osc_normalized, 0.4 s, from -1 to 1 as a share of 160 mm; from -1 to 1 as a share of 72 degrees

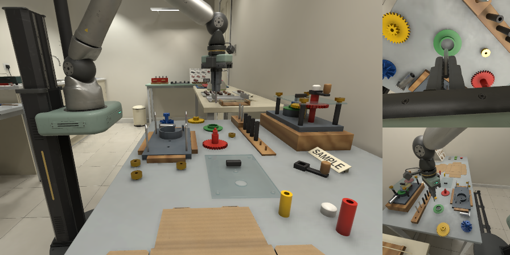R 579 -83 962, 1 0 -100, 71 -71 0, 7. Base. Camera 441 -856 1029, 5 96 -28, 100 -5 -1

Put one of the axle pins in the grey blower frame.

[-0.463, -0.342, 0.096, 0.000, 0.000, 0.000, 1.00, 0.000, 0.000, 0.000]
